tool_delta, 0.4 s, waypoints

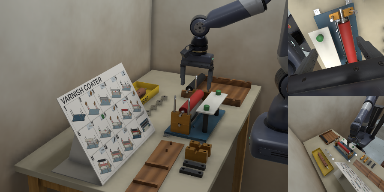R 205 507 1422, -1 100 0, -91 -1 41, 92. Base. Camera 705, 1 37 93, 100 -2 0

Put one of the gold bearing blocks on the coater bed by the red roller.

R640445513500501500500 B500500500
